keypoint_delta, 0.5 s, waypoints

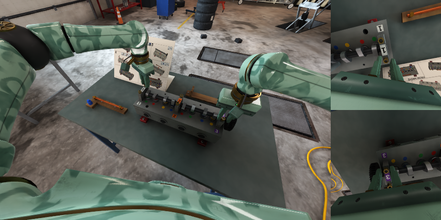R 230 365 232, 0 100 0, -92 0 38, 24. L -100 365 436, 0 100 0, -66 -1 75, 24. Base. Camera 530, 0 80 59, 100 0 0

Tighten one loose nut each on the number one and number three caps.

R499501501479499520521499478 L500500500509500471491499528 B500500500
